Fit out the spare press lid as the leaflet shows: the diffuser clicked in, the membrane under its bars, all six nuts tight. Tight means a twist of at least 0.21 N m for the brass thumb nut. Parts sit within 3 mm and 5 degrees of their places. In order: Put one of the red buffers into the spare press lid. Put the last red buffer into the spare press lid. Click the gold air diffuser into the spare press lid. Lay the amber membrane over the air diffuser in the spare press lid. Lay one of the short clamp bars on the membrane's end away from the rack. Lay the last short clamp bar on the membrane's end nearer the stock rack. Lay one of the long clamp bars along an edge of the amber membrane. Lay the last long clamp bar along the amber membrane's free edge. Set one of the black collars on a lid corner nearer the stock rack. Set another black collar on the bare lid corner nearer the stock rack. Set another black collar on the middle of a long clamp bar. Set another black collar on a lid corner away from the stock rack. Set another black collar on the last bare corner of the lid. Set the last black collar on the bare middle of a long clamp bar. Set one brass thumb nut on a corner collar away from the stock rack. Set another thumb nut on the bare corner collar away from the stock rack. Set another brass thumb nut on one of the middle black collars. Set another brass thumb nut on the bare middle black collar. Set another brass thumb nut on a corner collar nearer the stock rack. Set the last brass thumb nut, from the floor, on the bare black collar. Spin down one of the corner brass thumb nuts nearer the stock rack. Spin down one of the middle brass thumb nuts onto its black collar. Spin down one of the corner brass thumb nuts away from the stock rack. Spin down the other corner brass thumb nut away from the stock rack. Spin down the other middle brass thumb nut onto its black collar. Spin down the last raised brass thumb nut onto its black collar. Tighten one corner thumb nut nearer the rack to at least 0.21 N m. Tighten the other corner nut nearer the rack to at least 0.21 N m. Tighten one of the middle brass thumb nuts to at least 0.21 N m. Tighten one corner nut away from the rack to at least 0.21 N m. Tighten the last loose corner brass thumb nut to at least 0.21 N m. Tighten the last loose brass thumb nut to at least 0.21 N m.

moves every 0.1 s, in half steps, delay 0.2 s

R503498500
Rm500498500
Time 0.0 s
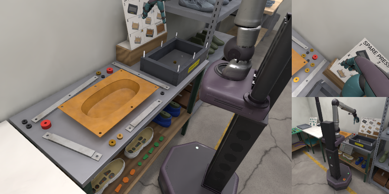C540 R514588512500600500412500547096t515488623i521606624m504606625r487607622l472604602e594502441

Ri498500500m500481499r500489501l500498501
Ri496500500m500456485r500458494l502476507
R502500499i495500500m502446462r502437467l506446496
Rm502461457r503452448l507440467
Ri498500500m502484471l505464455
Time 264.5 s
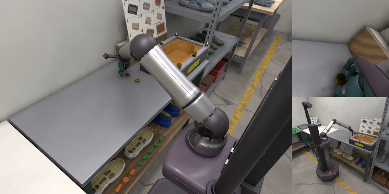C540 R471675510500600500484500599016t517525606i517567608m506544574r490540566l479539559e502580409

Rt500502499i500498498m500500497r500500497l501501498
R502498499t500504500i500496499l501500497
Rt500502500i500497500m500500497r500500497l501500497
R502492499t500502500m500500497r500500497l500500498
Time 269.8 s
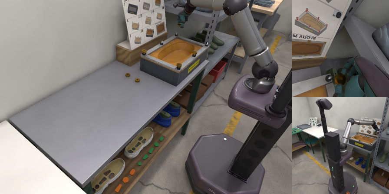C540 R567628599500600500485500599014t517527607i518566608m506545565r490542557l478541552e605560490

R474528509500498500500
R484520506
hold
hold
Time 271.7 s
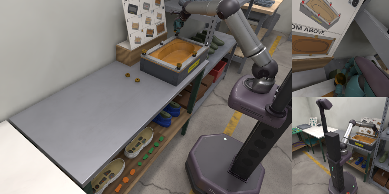C540 R562640602500600500483500599013t517527606i518566608m506545564r490543558l478541552e600566495

R502512499
R502512499
R502512499
R503508500t501502500i500497500
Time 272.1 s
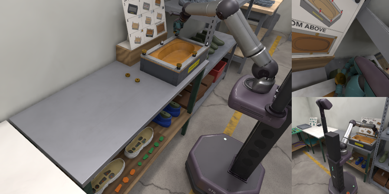C540 R562642602500600500483500599013t517527606i518566608m506545564r490543558l478541552e600567496

Rt501502500
Rt501504502i500497502m500499510r501498509l501498507
Ri500497501
Rt500504501i500496501r500499506
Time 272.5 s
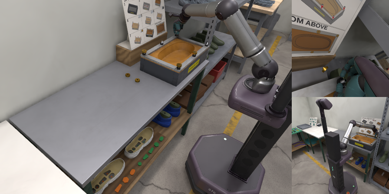C540 R562644602500600500483500599007t517530605i518560606m506545564r490543558l478541552e600567496

Rt500504500i501495500l500500502
Rt500504500i501495500
Rt500503500i501495500
Rt500503500i500497500
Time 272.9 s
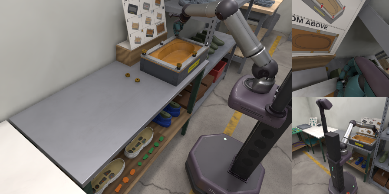C540 R562644602500600500483500599000t518534607i519555608m507544574r490540566l479539559e600567496

Rt500503500
Rt500504500
Rt500505500
Rt500501499i500498499
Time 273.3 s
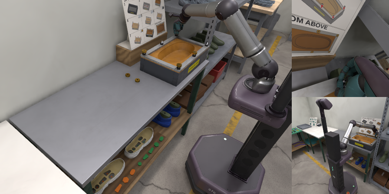C540 R562644602500600500483500599000t518538607i519551608m507544574r490540566l479539560e600567496

Rt501502498i501497498m500500498r500500498l500501498
Rm500500497r500500497l501500497
Rt500503498m500500497r500500497l501500497
Rm500500497r500500497l500501498
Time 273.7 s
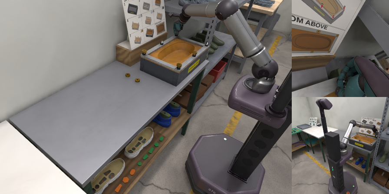C540 R562644602500600500483500599000t518539607i519551608m507544573r490541565l479539559e600567496

Rr500501498
Rm500500498r500501498l500501499
hold
hold
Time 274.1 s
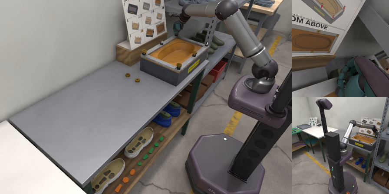C540 R562644602500600500483500599000t517540606i520551608m507544569r490541562l479540556e600567496

Rt500502499
Ri500498499
hold
Rt500501499
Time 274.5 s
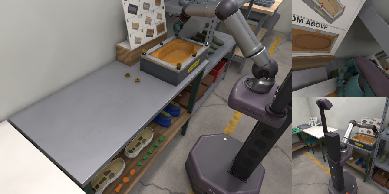C540 R562644602500600500483500599000t517540606i520551608m507544568r490541561l479540555e600567496

hold
hold
Ri500499499
hold
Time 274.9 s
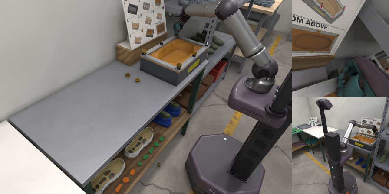C540 R562644602500600500483500599000t517539606i519551608m507544568r490541561l479540555e600567496

hold
hold
hold
hold
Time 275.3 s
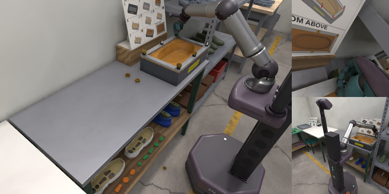C540 R562644602500600500483500599000t517539606i519551608m507544568r490541561l479540555e600567496

hold
hold
hold
Ri500499499
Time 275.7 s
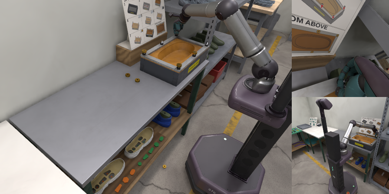C540 R562644602500600500483500599000t517539606i519551608m507544568r490541561l479540555e600567496

R502496499t500495501i499507501m500500502r500500502l500499501
Rt500486501i498517501m500499504r500498503l500500502
R500492497t500492501i499507500r500499505l500500502
R493478485500496500500t499488499i498513499m500500503r500499503l500500502
R478464468500490500500t499490499i498511499m500501502r500500502
R458466438500480500500i499510500l500500501
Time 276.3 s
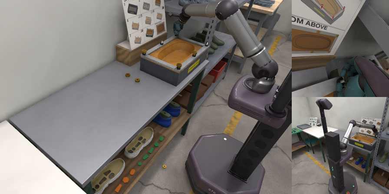C540 R562644602500600500483500599009t517529607i518563608m507543572r490540564l478540557e600567496

R437480414500472500500
R426490398500468500500t500499500l501500501
R422494393500466500500
R424494392500466500500l500499501
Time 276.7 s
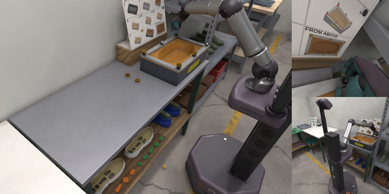C540 R555639593500600500474500596024t516520606i516574608m507544574r490540566l478540558e602563490

R424494392500466500500l500499501
R424492392498466501500
R424494392498466501500
R422492393498466501500
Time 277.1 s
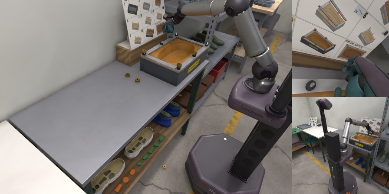C540 R541638574500600500454500589024t516520606i517574608m507544574r490540566l478539560e603558481

R422494393500466500500
R420494394500464500500
R418494394500464500500e492502478
R417492397498464501500e487506482
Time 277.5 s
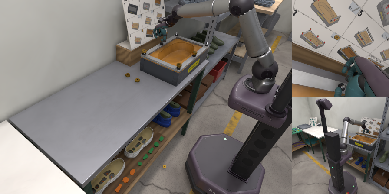C540 R527637555500600500437500577024t516520606i517574608m507544574r490540566l479539560e605556476

R417492397498462501500
R417494397498462501500
R419496398500462500500
R417508400500462500500
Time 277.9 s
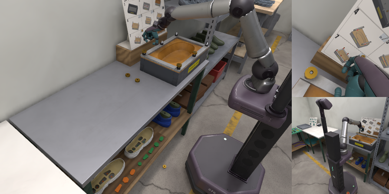C540 R512636537500600500421500561024t516520606i517574608m507544574r490540566l479539560e603556472

R420522403500464503500
R425548412500474503500
R431568422500484503500
R433582428
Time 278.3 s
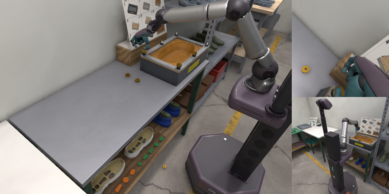C540 R497638519501600500409501541024t516520606i517574608m507544574r490540566l479539560e599560472

R439586434
R453582448
R469572463
R484546482
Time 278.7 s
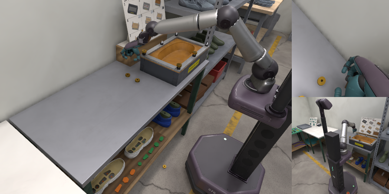C540 R484651506500600500406500535024t516520606i517574608m507544574r490540566l479539560e589570469

hold
hold
hold
hold
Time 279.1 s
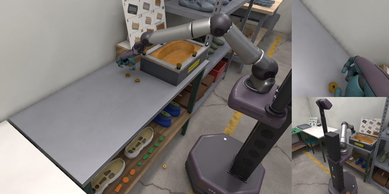C540 R479661501500600500406500535024t516520606i517574608m507544574r490540566l479539560e584576467

R510516505
R513536510
R518554511
R515560511t501504500i501495500
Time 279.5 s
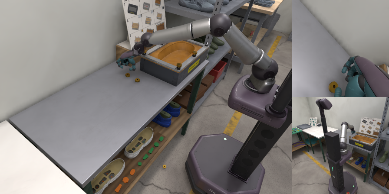C540 R480663501500600500406500535024t516520606i517574608m507544574r490540566l479539560e584576467

R511552507
R507542502i500495500
R504522502500500500500t500503500i500495500
R503510500i500495500
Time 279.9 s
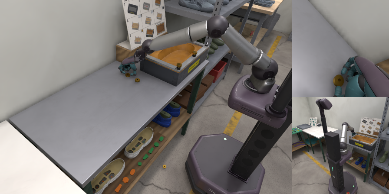C540 R482673503500600500406500535019t517523606i517570608m507544574r490540566l479539560e583578469

Rt500502500i500500499
Rt500499500i500499499l500500499
Rt500502499i501496498m500500497r500500497l500500498
Rl501500497
Rt500503499m500500497r500500497
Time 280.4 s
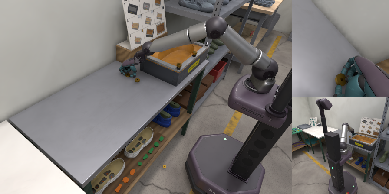C540 R482675503500600500406500535016t517525606i517567607m507544574r490540566l479539560e582580469

R503492500t500503499i500496499m500500497r500500497l501501497
R504470502m500500497r500500497
R508442506m500500497r500500497l500500498
R520412517i501495499m500500497r500501498l500500498e528458499
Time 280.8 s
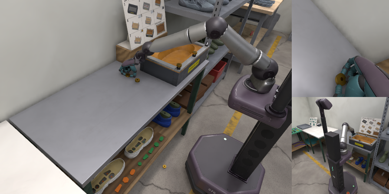C540 R482675503500600500406500535014t517526606i517566607m507544570r490540562l479539556e582580469

R533394532e541446505
R543388542m500501498r500501498l500501498
R549388545
R550388547
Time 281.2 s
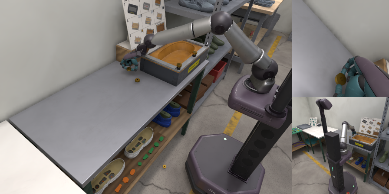C540 R485662505500600500406500535014t517526606i517566608m507544566r490540559l479540554e587573469

R550390547r499502499l500501500
R556400557
R564418566
R574446581
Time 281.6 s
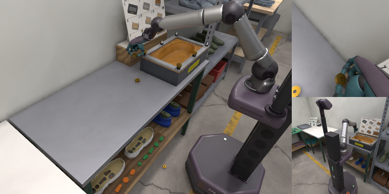C540 R493643513499600500406499535014t517526606i518566608m507545565r490541558l478541552e597562472

R579472590
R583492597
R581496602
R581498602
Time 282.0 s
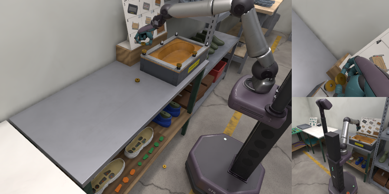C540 R505632527500600500406500535014t517526606i518566608m507545565r490542557l478541552e606555478

R581498602
R580498600
R577498597e524502543
R566504583e517504538
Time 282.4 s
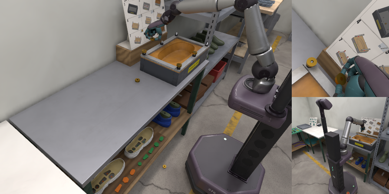C540 R519632545500600500406500535014t517526606i518566608m507545565r490542557l478541552e613553487

R553508565
R532506538
hold
hold
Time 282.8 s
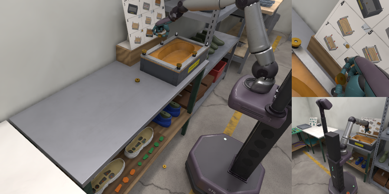C540 R531632560500600500406500535014t517526606i518566608m507545565r490542557l478541552e617553494

hold
R508514506
R515528511
R516536513
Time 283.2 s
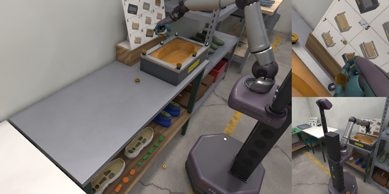C540 R532633562500600500406500535014t517526606i518566608m507545565r490542557l478541552e618553495

R511534507
R505522503
hold
hold
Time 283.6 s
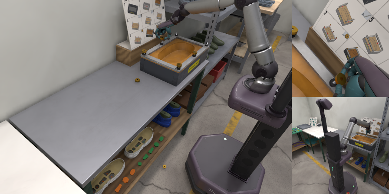C540 R534639564500600500406500535014t517526606i518566608m507545565r490542557l478541552e618555497

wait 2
R503500497
R503502497
R503506497
R503510500
